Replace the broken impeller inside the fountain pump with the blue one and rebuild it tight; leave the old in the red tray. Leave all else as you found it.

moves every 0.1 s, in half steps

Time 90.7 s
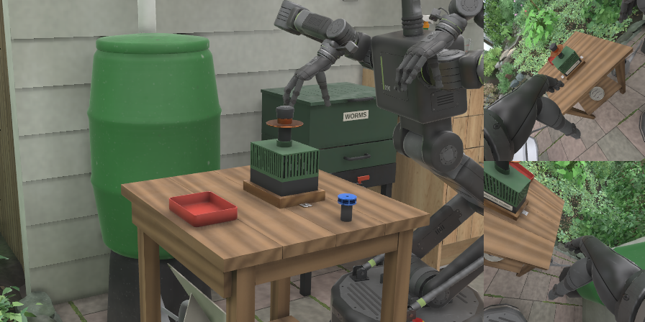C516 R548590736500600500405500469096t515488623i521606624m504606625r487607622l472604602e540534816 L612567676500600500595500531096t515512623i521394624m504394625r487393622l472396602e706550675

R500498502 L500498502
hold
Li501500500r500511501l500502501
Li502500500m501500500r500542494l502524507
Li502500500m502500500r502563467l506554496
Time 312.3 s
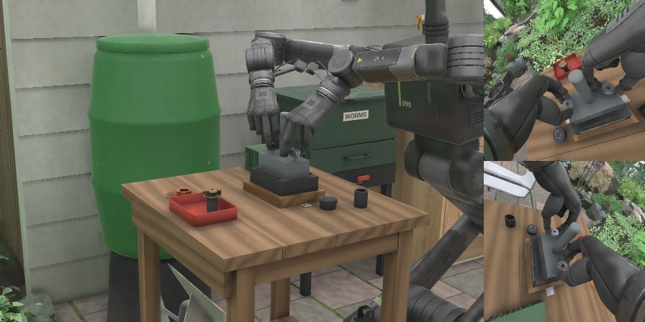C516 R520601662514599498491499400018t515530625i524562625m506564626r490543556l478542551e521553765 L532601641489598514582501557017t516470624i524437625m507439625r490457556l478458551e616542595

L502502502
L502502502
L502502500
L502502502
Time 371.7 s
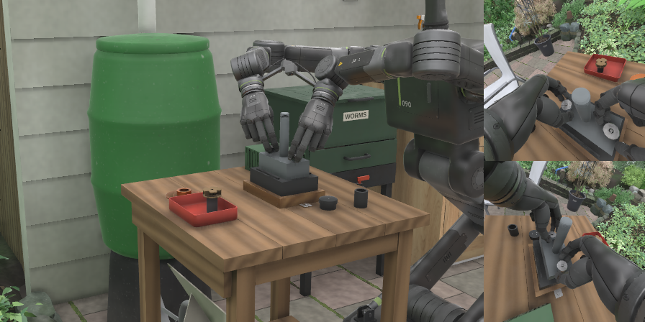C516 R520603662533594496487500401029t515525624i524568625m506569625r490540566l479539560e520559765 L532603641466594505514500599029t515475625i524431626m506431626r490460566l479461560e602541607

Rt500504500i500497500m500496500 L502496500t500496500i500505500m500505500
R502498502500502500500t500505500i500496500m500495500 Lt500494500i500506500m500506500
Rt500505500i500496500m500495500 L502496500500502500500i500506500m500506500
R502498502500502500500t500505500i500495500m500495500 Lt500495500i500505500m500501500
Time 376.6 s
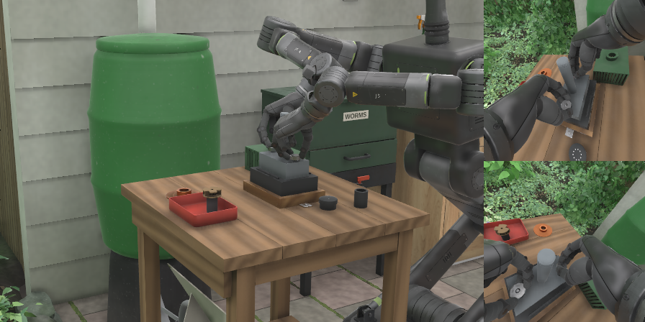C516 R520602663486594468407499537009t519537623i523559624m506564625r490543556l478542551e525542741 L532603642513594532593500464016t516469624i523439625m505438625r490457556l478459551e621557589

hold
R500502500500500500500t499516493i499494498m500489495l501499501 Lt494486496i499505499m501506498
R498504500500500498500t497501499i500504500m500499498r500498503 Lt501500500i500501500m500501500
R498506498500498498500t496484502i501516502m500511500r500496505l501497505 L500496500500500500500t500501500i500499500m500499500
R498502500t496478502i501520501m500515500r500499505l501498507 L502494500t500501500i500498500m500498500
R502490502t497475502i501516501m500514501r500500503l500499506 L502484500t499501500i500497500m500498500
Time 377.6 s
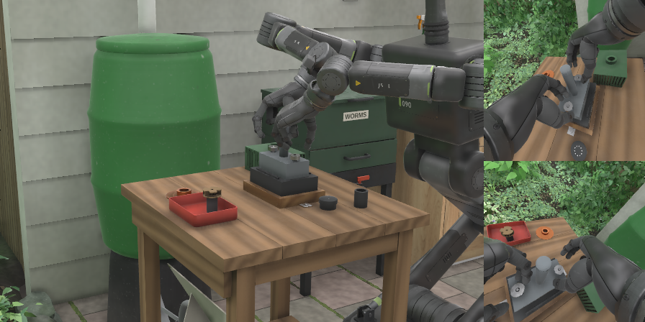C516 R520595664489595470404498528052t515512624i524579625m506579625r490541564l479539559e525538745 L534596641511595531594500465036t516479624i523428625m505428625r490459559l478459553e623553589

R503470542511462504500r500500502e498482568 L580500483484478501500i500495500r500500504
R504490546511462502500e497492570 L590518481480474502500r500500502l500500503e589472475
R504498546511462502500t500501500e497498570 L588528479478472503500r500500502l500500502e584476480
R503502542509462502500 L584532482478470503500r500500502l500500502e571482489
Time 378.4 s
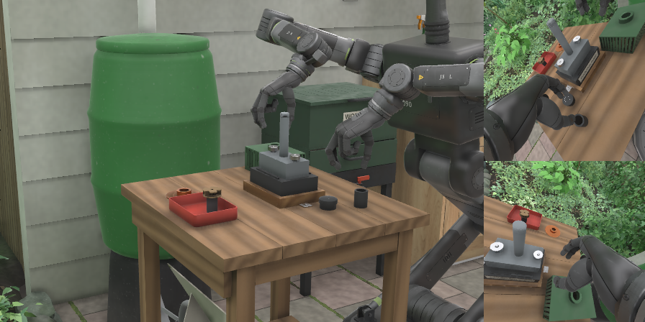C516 R521593680498598481403494476049t515515624i524579625m506579625r490541566l479539560e525538771 L565608632501600506600499501045t515484625i523424625m506423625r490460566l478460559e652549582

R502512538511462502500 L539544492490486500500
R504512538511462504500 L520534498494492499500
R504514538509462504500 L508524500496494499500
R504514538509462502500e516512556 L502514502
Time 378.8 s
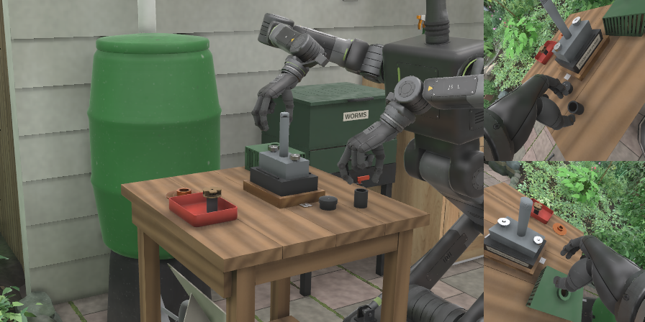C516 R522596687500599488413494452049t515515624i524579625m506579625r490541566l479539560e526542783 L571615631500600501600500509045t515484625i523424625m506423625r490460566l478460559e654553581

R502516538511462502500 L500508502
R504518540511462504500 L500502502
R505524542511462504500
R505526544509464502500
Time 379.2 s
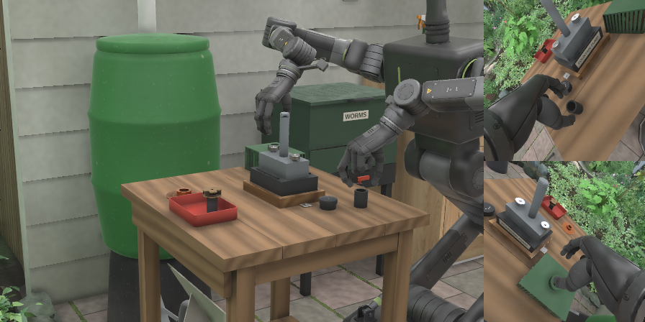C516 R522599694500600494426496433049t515515624i524579625m506579625r490541566l479539560e530545794 L571616631500600500600500509045t515484625i523424625m506423625r490460566l478460559e653553581

R505528542509468502500
R504526530506476501500
R501520516504486501500
R501514506 L502498500
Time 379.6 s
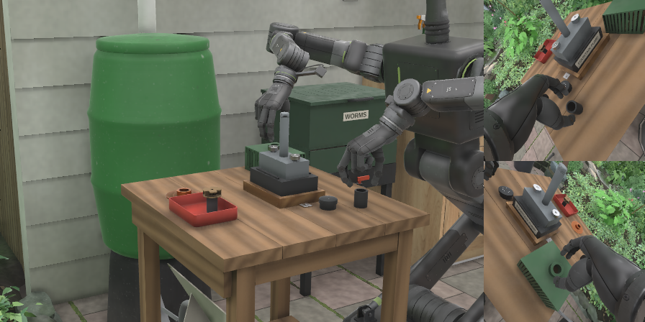C516 R523605702500600500442500419049t515515624i524579625m506579625r490541566l479539560e532549801 L570616631500600500600500509045t515484625i523424625m506423625r490460566l478460559e653553581

R500508502
R502502502500500500500
hold
R502498502
hold
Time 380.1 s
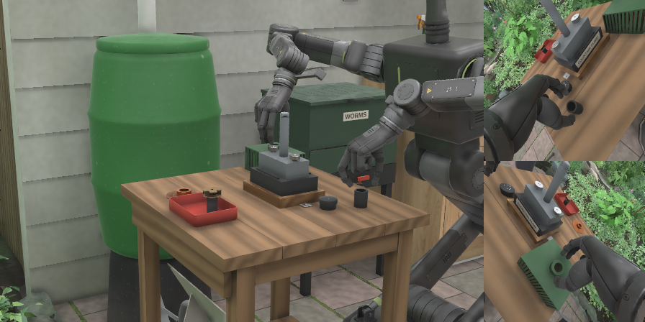C516 R523607702500600500442500419049t515515624i524579625m506579625r490541566l479539560e532550801 L571616631500600500600500509045t515484625i523424625m506423625r490460566l478460559e654553581

hold
hold
hold
L502500500
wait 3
R502506502t500502500i500499500m500499500
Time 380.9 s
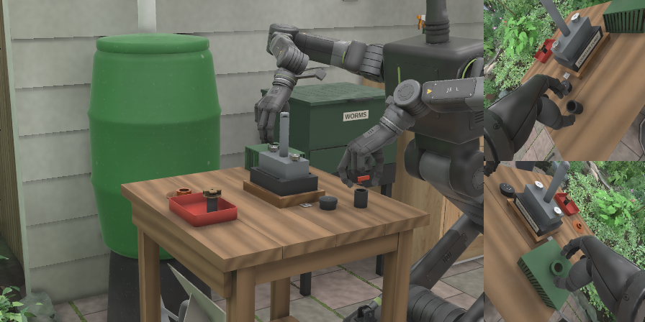C516 R523607702500600500442500419049t515515624i524579625m506579625r490541566l479539560e532550801 L571617631500600500600500509045t515484625i523424625m506423625r490460566l478460559e654553581

R504516501t501508499i500496499m500496499r500500499l500500499
R505522503t500502500i500499500m500499500r500499500l500499500
R502520502t500509499i500495500m500496500r500500499l500500499
R500512502t500497501i500500501m500500501r500500501l500500501
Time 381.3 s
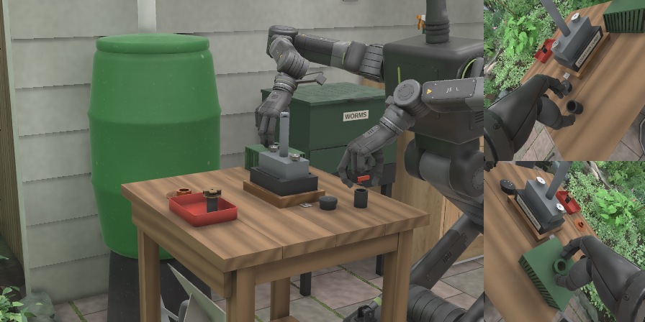C516 R523611702500600500442500419041t515520624i524576625m506577625r490540565l479539559e532552801 L571617631500600500600500509045t515484625i523424625m506423625r490460566l478460559e654553581

R502508502i500501500
hold
Rt500498500
Rl500500499
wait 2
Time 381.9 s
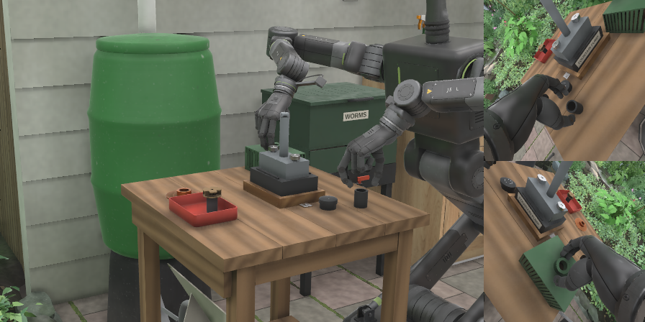C516 R523612702500600500442500419045t515517625i524577625m506577626r490540566l478539559e532552801 L571617631500600500600500509045t515484625i523424625m506423625r490460566l478460559e654553581

Rt500506500i500495500m500494500
hold
Rt500505500i500495500m500494500
Rt500505500i500495500m500494500
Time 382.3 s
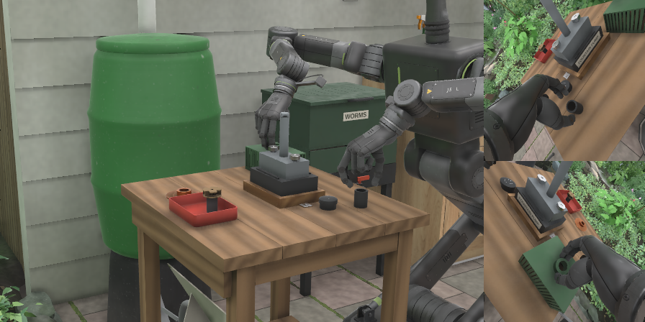C516 R523612702500600500442500419034t515522625i524571625m506571626r490540566l478539559e532552801 L571617631500600500600500509045t515484625i523424625m506423625r490460566l478460559e654553581

Rt500505500i500495500m500494500
Rt500500499i500495500m500500499
Rt500503499i500499500m500497499
Rt500511498i499497499m500494498r500500498l501500499
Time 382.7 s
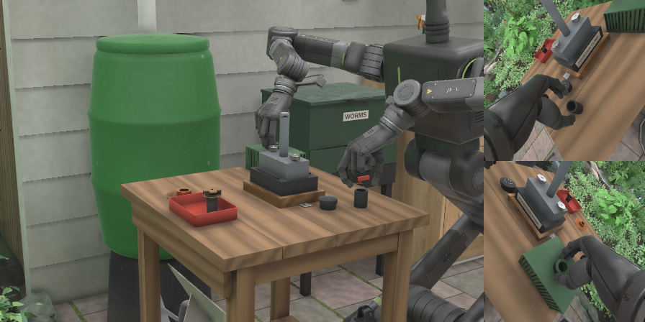C516 R523612702500600500442500419032t515522624i524568626m506569626r490540566l478539559e532552801 L571617631500600500600500509045t515484625i523424625m506423625r490460566l478460559e654553581

Rt501519496i499494498m500491497r500500497l501500497
Rt501520495i499493498m500490497
Ri499493498r500500497l501500497
Rt501519495r500500497
